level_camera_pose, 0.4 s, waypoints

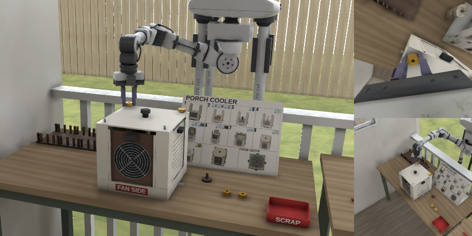R -175 396 1510, 0 100 1, 93 0 36, 29. Base. Camera 658, 1 29 96, 100 -3 0
R456599628500600501593500536029 B500500500

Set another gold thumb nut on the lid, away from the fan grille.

R456599628500600500597500524044
